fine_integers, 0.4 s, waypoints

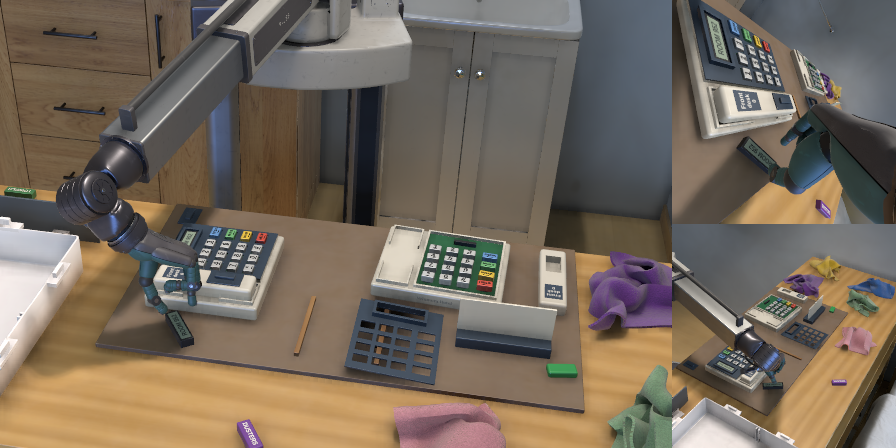R 732 -262 71, 25 9 -97, -32 95 0, 15, tips 15 24 122, 15 72 123, 7 36 87, -8 32 78, -18 32 70. Base. Camera 1986 -190 1025, -83 12 -54, 12 99 3
73155,-26181,7141,-4722,28415,689,1519,1472,2376,12179,1493,7181,12312,666,3609,8666,-828,3192,7815,-1807,3233,7018,0,0,0

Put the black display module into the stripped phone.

73041,-26070,3336,-4767,28437,621,1538,1477,2465,12180,1493,6984,12312,663,3635,8617,-828,3182,7784,-1760,3190,7005,-6,-21,0
